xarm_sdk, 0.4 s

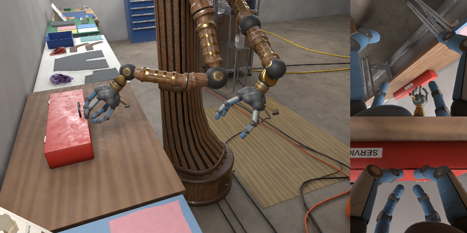R -234 -744 978, -49 -54 -68, 19 -84 52, 37, tips 0 -29 179, 28 0 179, 0 28 179, -28 0 179. L 406 -547 990, -44 -39 -81, 69 -72 -2, 160, tips 0 89 179, 90 0 179, 0 -90 179, -90 0 179. Base. Camera 643 -1505 1599, -41 76 -51, 89 46 -3
right.set_servo_cartesian([-234.2, -743.5, 977.9, 143.0, 31.0, -8.3])
right.set_gripper_position(161)
right.move_thumb(0.0, -28.6, 178.6)
right.move_index(28.3, 0.2, 178.5)
right.move_middle(-0.2, 28.0, 178.5)
right.move_ring(-28.2, 0.0, 178.6)
left.set_servo_cartesian([406.3, -547.1, 990.3, -178.3, 36.0, 45.0])
left.set_gripper_position(695)
left.move_thumb(0.0, 89.4, 178.5)
left.move_index(89.6, 0.1, 178.9)
left.move_middle(0.0, -89.9, 178.7)
left.move_ring(-90.1, 0.0, 179.1)
base.move(0.0, 0.0, 0.0)

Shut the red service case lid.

right.set_servo_cartesian([-224.7, -740.7, 994.0, 144.2, 29.9, -7.6])
right.set_gripper_position(209)
right.move_thumb(0.0, -33.8, 178.6)
right.move_index(33.2, 0.2, 178.5)
right.move_middle(-0.2, 33.5, 178.4)
right.move_ring(-33.7, 0.0, 178.6)
left.set_servo_cartesian([406.6, -546.7, 990.4, -178.4, 36.0, 45.0])
left.set_gripper_position(694)
left.move_thumb(0.0, 89.6, 178.5)
left.move_index(90.2, 0.1, 178.4)
left.move_middle(0.0, -89.4, 178.5)
left.move_ring(-90.2, 0.0, 178.5)
base.move(-0.1, 0.0, 0.0)
